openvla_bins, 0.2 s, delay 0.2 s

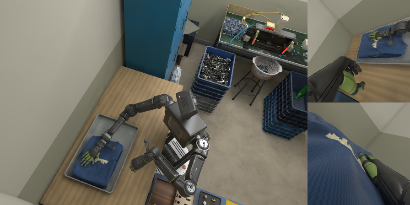R -488 463 1672, -38 75 54, -52 30 -80, 30, tips 55 104 73, 27 145 96, 5 154 100, -18 146 96, -40 123 84. L -114 429 1444, -4 52 85, 95 -25 20, 30, tips 15 -24 124, 21 -70 126, 4 -69 125, -13 -70 122, -28 -72 109. Base. Camera 2490, 9 -53 -84

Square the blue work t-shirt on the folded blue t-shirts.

128 128 128 128 128 128 40 128 128 128 128 128 129 128 128 128 128 128 128 128 128 129 128 128 128 128 128 128 80 128 128 128 128 128 128 128 128 128 128 128 128 128 128 128 128 128 128
